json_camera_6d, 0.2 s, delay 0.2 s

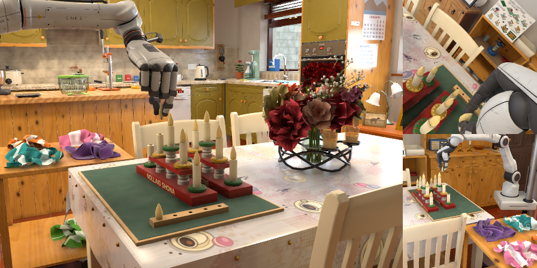R -112 -71 1058, 1 99 17, 69 12 -72, 2, tips 21 50 176, 22 83 178, 9 64 89, -14 60 80, -31 60 72. Camera 1136, -1 -98 -18
{"arm": {"position": [-0.112, -0.071, 1.058], "rotation": [0.727, -0.126, 0.675, 0.686, 0.116, -0.718], "gripper": 0.002, "thumb": [0.021, 0.050, 0.176], "index": [0.022, 0.083, 0.178], "middle": [0.009, 0.064, 0.089], "ring": [-0.014, 0.060, 0.080], "little": [-0.031, 0.060, 0.072]}}

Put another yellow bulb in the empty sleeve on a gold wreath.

{"arm": {"position": [-0.130, -0.090, 1.138], "rotation": [0.726, -0.126, 0.677, 0.688, 0.123, -0.715], "gripper": 0.000, "thumb": [0.022, 0.061, 0.173], "index": [0.024, 0.071, 0.174], "middle": [0.009, 0.064, 0.089], "ring": [-0.014, 0.060, 0.079], "little": [-0.031, 0.060, 0.072]}}
